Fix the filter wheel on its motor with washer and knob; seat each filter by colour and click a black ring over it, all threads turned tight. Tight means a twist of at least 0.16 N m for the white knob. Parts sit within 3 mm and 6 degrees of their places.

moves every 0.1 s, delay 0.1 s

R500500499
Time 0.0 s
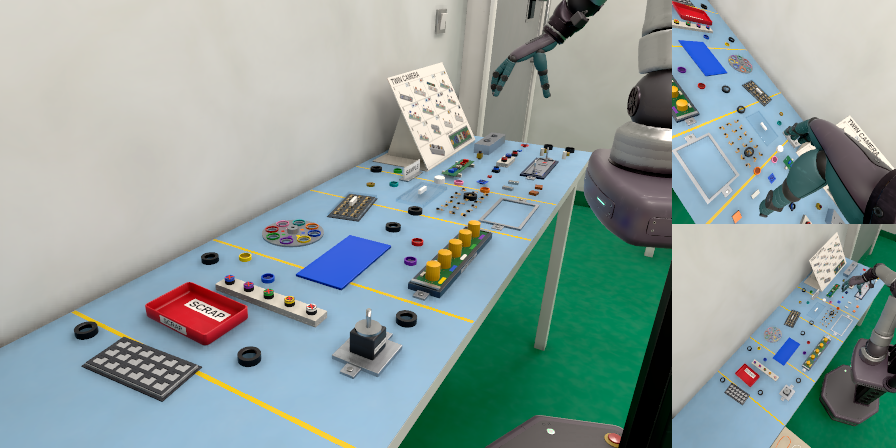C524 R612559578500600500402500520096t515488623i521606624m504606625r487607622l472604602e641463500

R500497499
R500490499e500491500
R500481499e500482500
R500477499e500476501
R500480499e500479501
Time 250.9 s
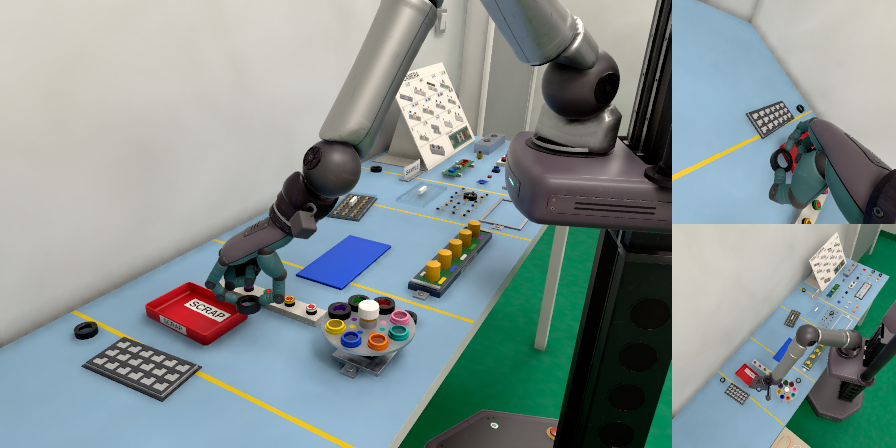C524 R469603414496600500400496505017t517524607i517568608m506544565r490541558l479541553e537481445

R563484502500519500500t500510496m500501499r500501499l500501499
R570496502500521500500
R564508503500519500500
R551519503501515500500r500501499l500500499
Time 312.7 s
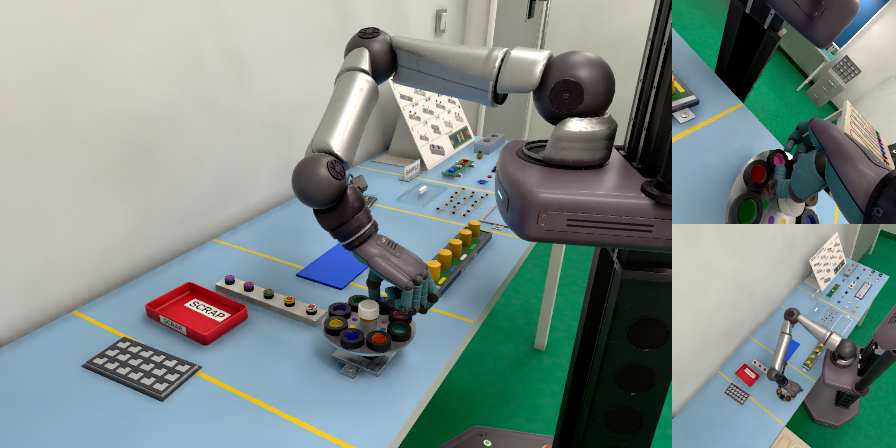C524 R524613419503600499595497469010t519529607i518565608m506544574r490540565l479539560e516530503

R501500500t499512493i503484492m500500497r500500497l500500497
Rt501522488i505476486
Rt502522488i504480488m500500497r500500497l501501497
R501501500t499492506i498511507m500500502r500500502l500500502
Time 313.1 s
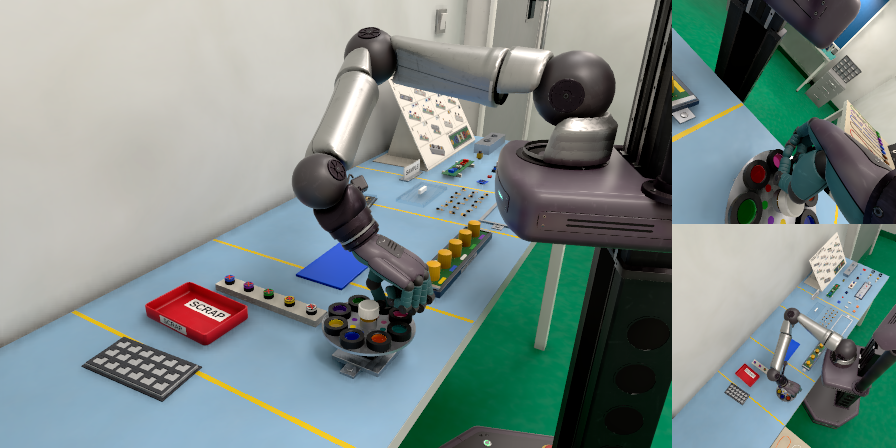C524 R524613419503600499595497470000t519539601i520552601m507544571r490540563l478539557e516530503

R501503500m500499503r500500502l500500502
R501507500t499491504
R501512500t499493502m500500502r500500502l500500501
R500516500
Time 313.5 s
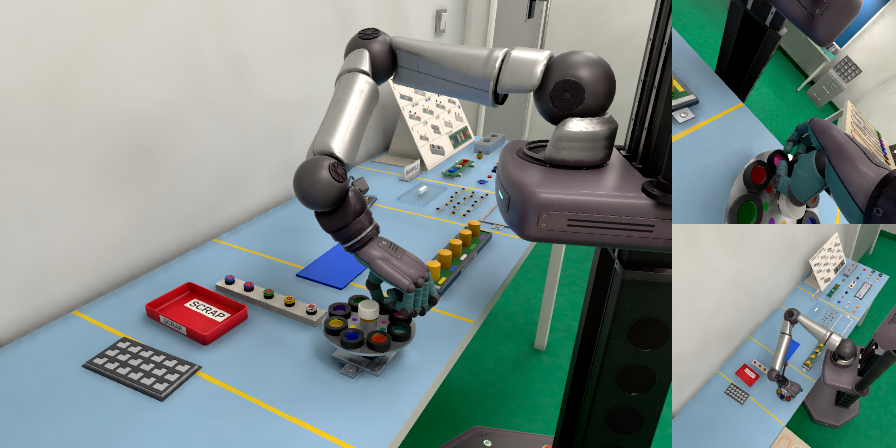C524 R524614419503600499595497470003t519534606i518562608m507543573r490540564l478540559e516530502

R500518500t498495502
R499519501500499500500t497495503
R499518501t499499502i500499501
Rt499506501i500494499m500500497r500500498l501500498
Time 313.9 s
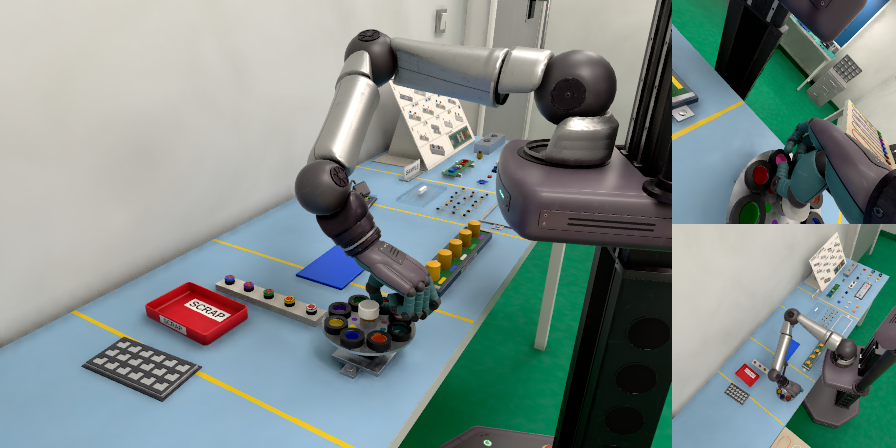C524 R524615419503600499595497469005t519532602i518562605m507543574r490540566l478539559e516531502

Rt501512499i502488497r500500497
Rt502517496i503483494m500500497l501500497
Ri502486496m500500497r500500497
R498512501t500508498i501491498
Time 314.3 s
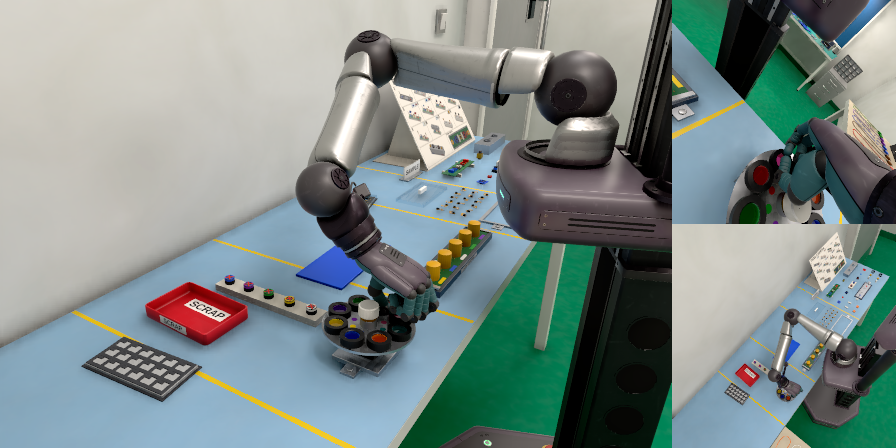C524 R524616419502600499595498470000t519541600i520554601m507543571r490540563l479540557e516531502

R499502501t499503501i499497501m500500499r500500499
R500491501t498494505i497504504m500500503r500500502l500500502e502501504
R500485500t499488506i498510506m500500502e502497503
R501481500t498486506i498511505m500500502r500500502
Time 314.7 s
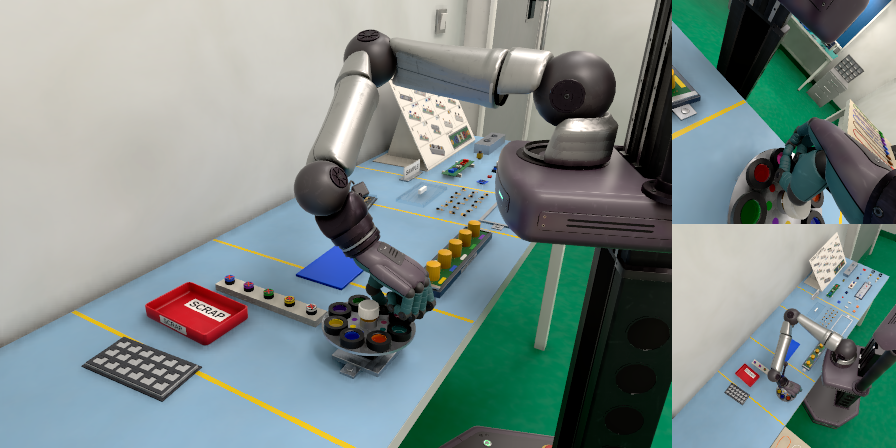C524 R524615419502600499595497470000t519540603i519555604m507543571r490540563l479539557e516531502

R501478500t498487505m500500502r500500502l500500502
R500474500t498491501r500500502
R499466500m500500502
R497456500t500501498
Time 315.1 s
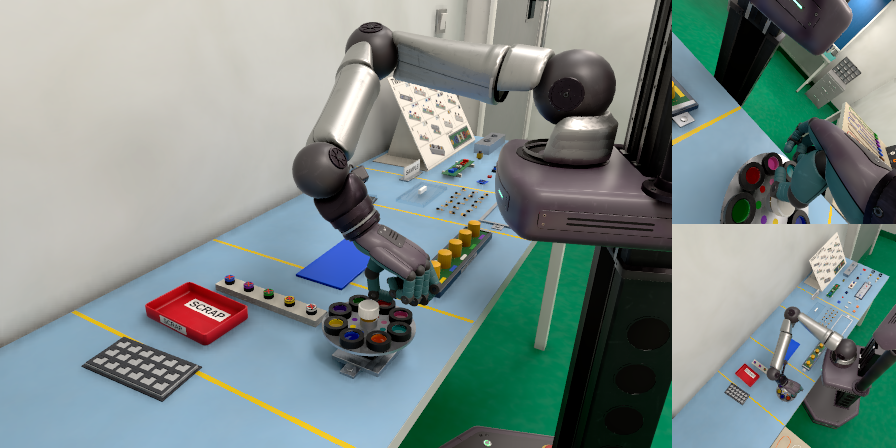C524 R524607418503600499595497470014t517525608i518565608m507543573r490540565l479539559e517528503

R490446497t500504499e505475501
R479440494
R463446489
R450457485
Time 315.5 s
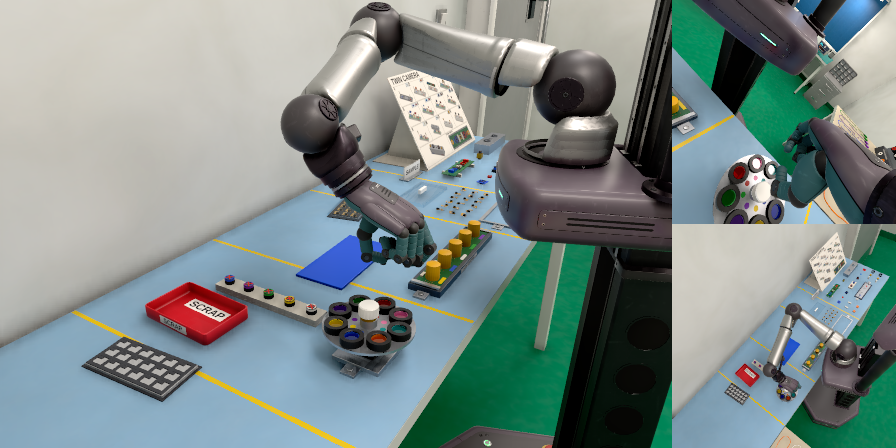C524 R519590417503600499595497470011t517528606i518565608m507543574r490540566l479539559e518520504

R440474482
R436486481e480507462
R440495482
R448499485
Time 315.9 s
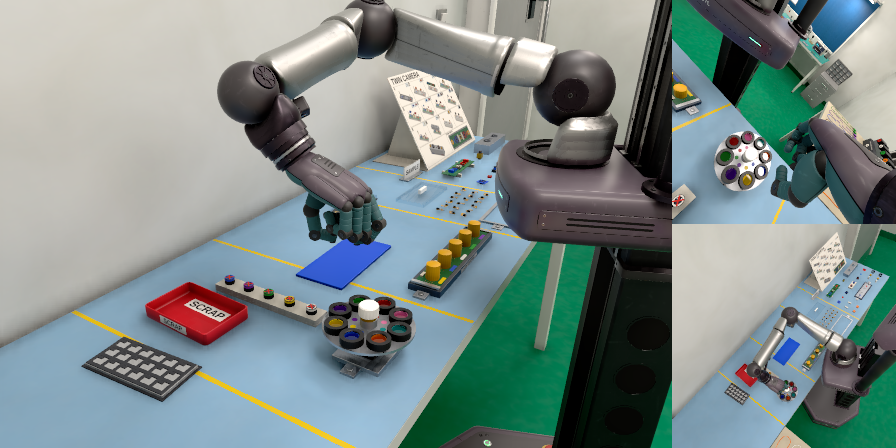C524 R500581412504600499595496470010t517529606i518565608m507543574r490540566l479539559e514517494

R461500489
R473500493
R485500496
hold
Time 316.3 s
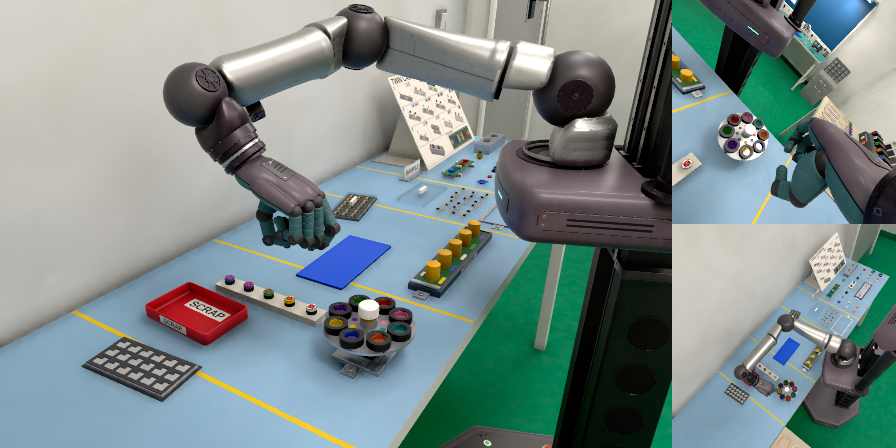C524 R486581408504600499595496470010t517529606i518565608m507543574r490540566l479539559e509520484

hold
hold
hold
hold
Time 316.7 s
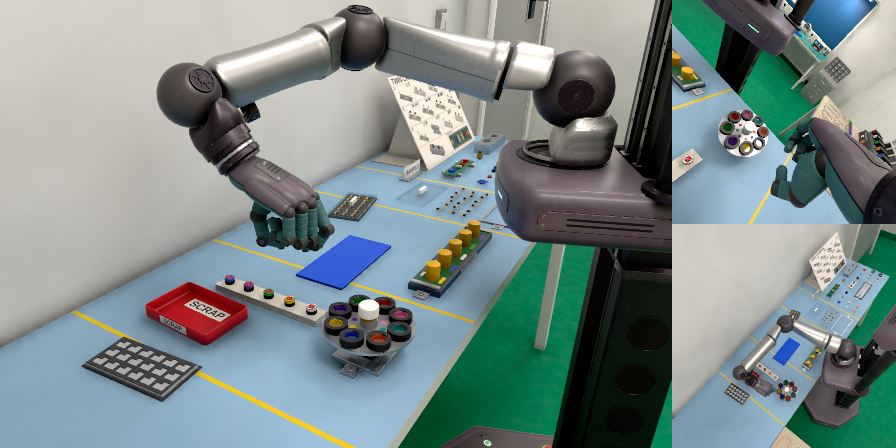C524 R485581408503600499595497470010t517529606i518565608m507543574r490540566l479539559e509520482

hold
hold
hold
hold
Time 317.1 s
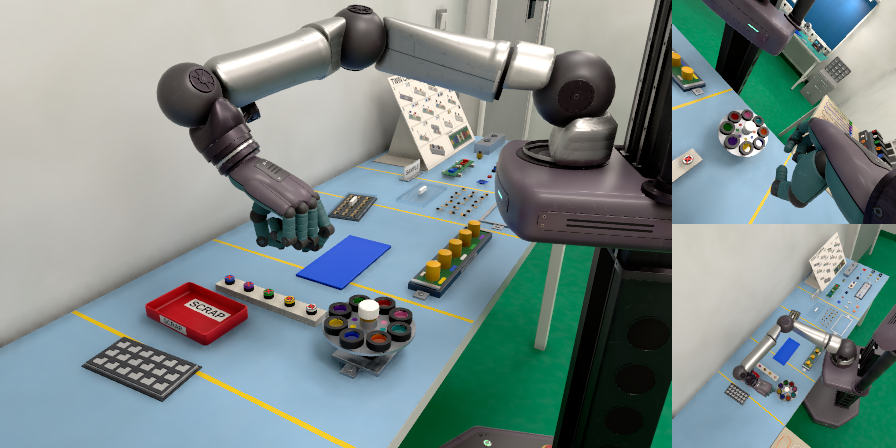C524 R485581408503600499595497470010t517529606i518565608m507543574r490540566l479539559e509520482

done
